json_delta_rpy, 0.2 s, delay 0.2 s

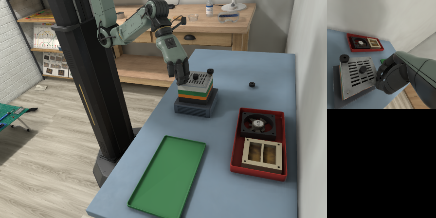R 471 -110 152, 0 1 -100, 76 -65 0, 16, tips 19 37 148, 31 72 150, 8 72 150, -13 50 69. Camera 876 -818 623, -46 66 -60, 86 50 -12

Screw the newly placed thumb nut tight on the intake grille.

{"arm": {"position": {"x": 1.0, "y": 0.1, "z": -0.1}, "rotation": {"roll": -0.5, "pitch": 0.1, "yaw": -11.0}, "grip": 0.01, "thumb": {"thumb_x": 0.2, "thumb_y": -1.5, "thumb_z": 0.2}, "index": {"index_x": 0.2, "index_y": 1.0, "index_z": 0.3}, "middle": {"middle_x": -0.1, "middle_y": 1.0, "middle_z": 0.0}, "ring": {"ring_x": 0.0, "ring_y": 0.1, "ring_z": 1.1}}}
